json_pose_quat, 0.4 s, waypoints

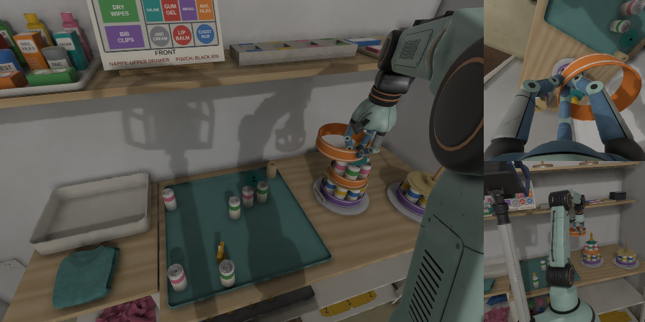R 393 -294 369, 7 -1 -100, 99 -15 7, 0, tips 0 -9 147, 5 4 146, -6 4 146. Base. Camera 52 179 729, 72 -29 -63, -37 -93 0
{"arm": {"position": [0.393, -0.294, 0.369], "rotation": [0.028, 0.757, 0.652, 0.023], "gripper": 0.000, "thumb": [0.000, -0.009, 0.147], "index": [0.005, 0.004, 0.146], "middle": [-0.006, 0.004, 0.146]}, "base": [0.000, 0.000, 0.000]}

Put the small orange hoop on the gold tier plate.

{"arm": {"gripper": 0.002, "thumb": [0.000, 0.005, 0.139], "index": [-0.011, -0.006, 0.135], "middle": [0.009, -0.005, 0.135]}, "base": [-0.002, -0.021, 0.000]}
